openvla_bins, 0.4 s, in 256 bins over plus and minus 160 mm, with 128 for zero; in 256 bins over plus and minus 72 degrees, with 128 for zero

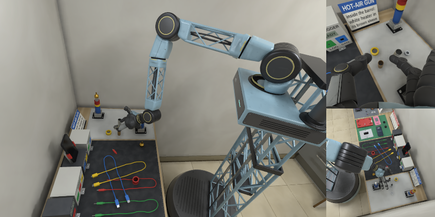R -282 99 1170, -79 21 58, 40 -53 74, 45, tips 0 -35 176, 30 123 159, 0 34 178, -30 125 157. Camera 1752, 16 -76 -63

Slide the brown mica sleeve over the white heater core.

126 139 137 128 128 127 77 128 128 128 128 128 128 128 128 128 128 128 128
